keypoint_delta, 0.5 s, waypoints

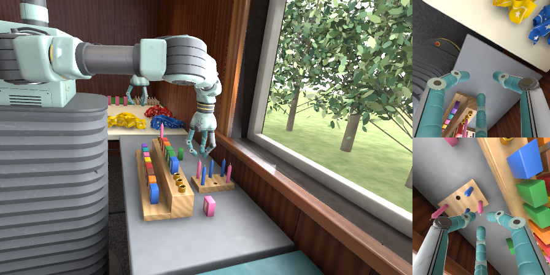R 12 301 802, 0 100 0, -75 -1 66, 24, tips 0 -20 146, 17 10 146, -18 10 146. L -332 224 1245, 0 100 0, 20 0 98, 49, tips 0 33 146, 28 -17 147, -28 -17 147. Base. Camera 427, 3 29 96, 99 -11 0

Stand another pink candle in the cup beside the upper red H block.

R501544496503500496497500502t500500500i500500500m500500500 L500500500501500505499500496t500500500i500500500m500500500 B500500500
